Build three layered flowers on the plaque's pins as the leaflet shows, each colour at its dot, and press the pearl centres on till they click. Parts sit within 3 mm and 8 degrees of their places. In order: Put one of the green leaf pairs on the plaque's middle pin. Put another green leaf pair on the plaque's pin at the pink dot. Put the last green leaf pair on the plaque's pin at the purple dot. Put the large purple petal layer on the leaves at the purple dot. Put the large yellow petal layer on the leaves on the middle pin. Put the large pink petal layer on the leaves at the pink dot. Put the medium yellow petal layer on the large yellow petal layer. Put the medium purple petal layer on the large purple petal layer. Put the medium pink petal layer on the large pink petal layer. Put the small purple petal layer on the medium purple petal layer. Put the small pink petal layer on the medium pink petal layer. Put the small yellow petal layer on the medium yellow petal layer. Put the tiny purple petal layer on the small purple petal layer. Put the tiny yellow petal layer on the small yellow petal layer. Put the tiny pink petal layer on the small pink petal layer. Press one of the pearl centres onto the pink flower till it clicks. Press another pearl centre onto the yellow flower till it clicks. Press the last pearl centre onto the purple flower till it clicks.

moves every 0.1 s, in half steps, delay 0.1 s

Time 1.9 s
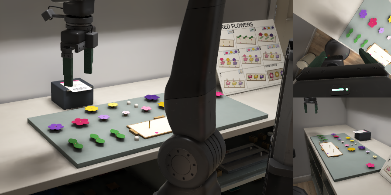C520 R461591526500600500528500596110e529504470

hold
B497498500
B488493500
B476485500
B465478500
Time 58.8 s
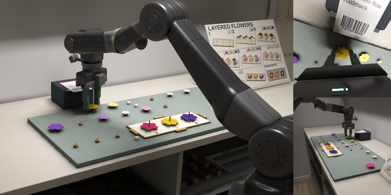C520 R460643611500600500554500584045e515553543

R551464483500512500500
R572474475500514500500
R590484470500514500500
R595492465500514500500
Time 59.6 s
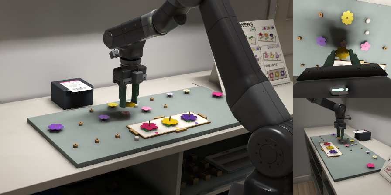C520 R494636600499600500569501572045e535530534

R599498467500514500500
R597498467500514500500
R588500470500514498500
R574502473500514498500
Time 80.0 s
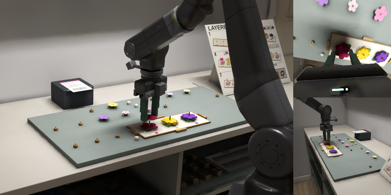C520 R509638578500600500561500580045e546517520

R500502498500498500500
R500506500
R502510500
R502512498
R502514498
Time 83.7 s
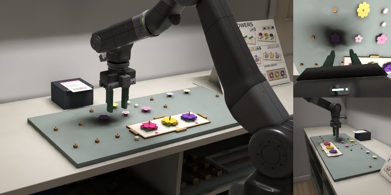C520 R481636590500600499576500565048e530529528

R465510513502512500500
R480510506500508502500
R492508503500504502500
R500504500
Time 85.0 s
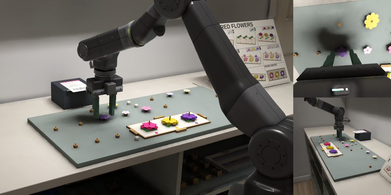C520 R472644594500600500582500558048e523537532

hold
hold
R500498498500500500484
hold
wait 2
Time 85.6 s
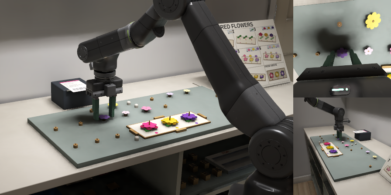C520 R472645594500600500582500558048e522538533

hold
hold
hold
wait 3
R502488498
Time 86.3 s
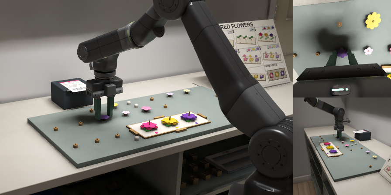C520 R472645594500600500582500558034e522538533

R504478498
R514468499
R530464501
R555466505
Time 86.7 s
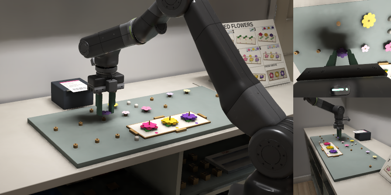C520 R474641594500600500582500558034e524536532

R577474507
R595484507
R603494509
R605498510
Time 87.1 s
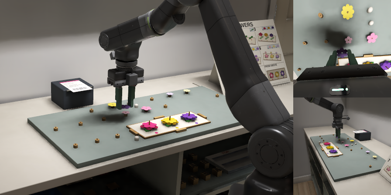C520 R492636596500600500582500558034e534529531

R607498508
R607498508
R605498508
R605498510
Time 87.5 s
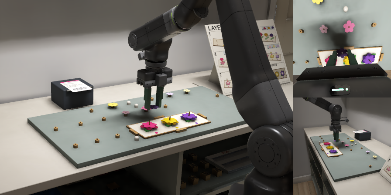C520 R515636599499600500582501558034e545523531

R605498508
R595498507
R579500507
R557504505
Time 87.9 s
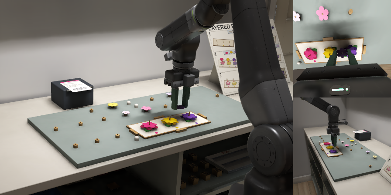C520 R536636601499600500582501558034e556520532

R536506501
R516504501
R506502499
hold
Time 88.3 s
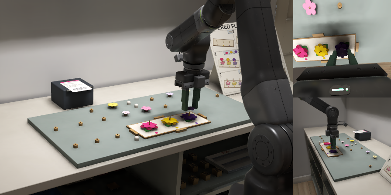C520 R543638602500600500582500558034e559519533

hold
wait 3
R498500498
hold
R500498498
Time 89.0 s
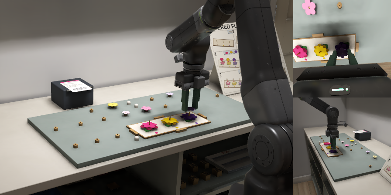C520 R543638602500600500582500558034e559519533

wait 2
R500502498
R500508498
R502510498
R502512498
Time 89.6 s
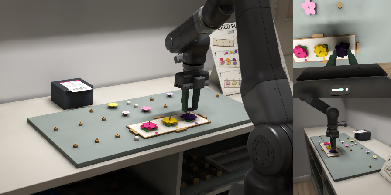C520 R543639602500600500582500558034e559520533

R500514498
R500516498
R500512498
R502508498
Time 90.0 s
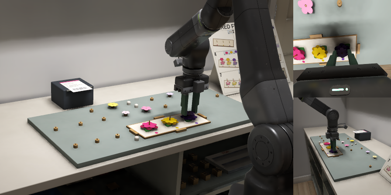C520 R543642602500600500582500558034e558521535

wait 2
R500498498
hold
R500498498500500500509
hold
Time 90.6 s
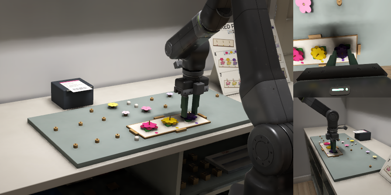C520 R543643602500600500582500558034e558521536

hold
hold
R500496498500500500506
R500486498
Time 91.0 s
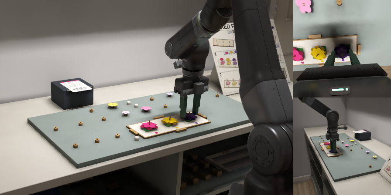C520 R543643602500600500582500558049e558521536

R500474500
R492468503502496500500
R479468508500490500500
R459480518500486500500
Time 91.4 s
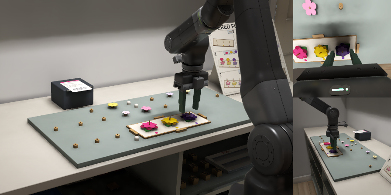C520 R541638602500600500580500559049e558520534

R444494525500486500500
R431500531500486500500
R423500533500486500500
R421498533500484500500
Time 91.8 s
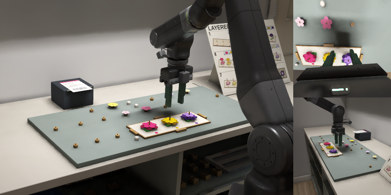C520 R528636609500600500574500568049e553523536

R425498533500484502500
R432502530502486502500
R442506525502486500500
R457508516500488500500
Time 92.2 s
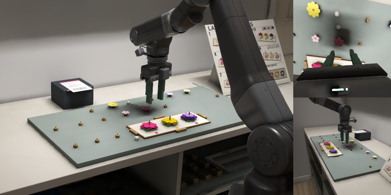C520 R512637616500600500565500576049e544530542

R475510510500490502500
R490508505
R496506500
R500502498500498500500
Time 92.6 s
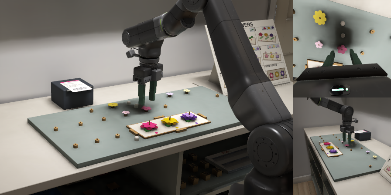C520 R507639618500600500561500580049e540534544

hold
hold
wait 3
R502496498
hold
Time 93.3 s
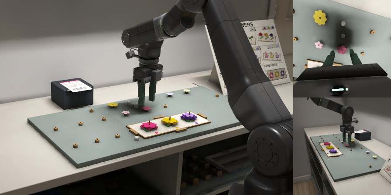C520 R507639618500600500560500580049e540535545

hold
hold
R502512498
R502524498
R502524498
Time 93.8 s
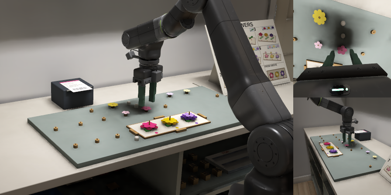C520 R507641618500600499560500580049e540535545

R502518498
R502512498
R500506498
hold
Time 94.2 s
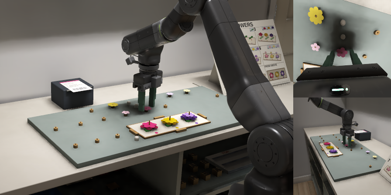C520 R507645618500600500560500580049e539537546

hold
R502498498500500500483
hold
hold
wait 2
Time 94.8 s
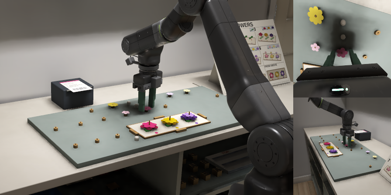C520 R507645618500600499560500580036e538537547

hold
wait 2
R502488498
R502478496
R501470488
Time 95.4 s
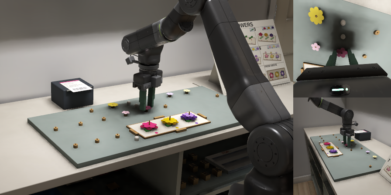C520 R507644618500600499560500580035e539536546

R502464474
R504466453
R504472433
R505484419
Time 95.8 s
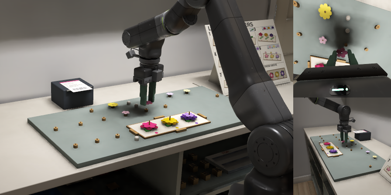C520 R508637611500600500560500580035e541531541

R506494413
R506498411
R506498413
R505500421
